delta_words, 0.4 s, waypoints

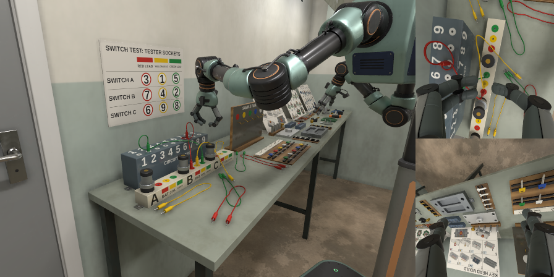R 650 196 1330, -11 89 43, -78 19 -60, 126, tips 0 -75 146, 12 74 147, -12 74 147. L -4 216 949, -1 98 22, 87 12 -48, 20, tips 0 19 130, 12 -18 131, -12 -18 130. Base. Camera 420, 0 28 96, 100 -1 0

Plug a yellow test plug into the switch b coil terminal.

R right 0 tipaway 0 L left 31 down 65 near 45 tipnear 13 cw 6 close 1t500500500i500500500m500500500 B500500500
